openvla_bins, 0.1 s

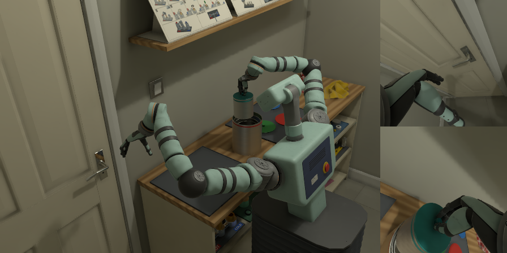R 266 -169 1906, 6 86 50, -41 -44 80, 8, tips 13 28 105, 20 49 106, 5 48 105. L -200 102 1447, 6 86 50, 99 -1 -10, 81, tips 13 10 103, 18 -89 104, 3 -90 105. Base. Camera 1168, -6 -86 -50

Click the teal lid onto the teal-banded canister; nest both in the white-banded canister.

132 130 131 128 129 128 0 128 128 128 128 128 128 128 128 128 128 128 128 128 128 128 255 128 128 128 128 128 128 128 128 128 128 128 128
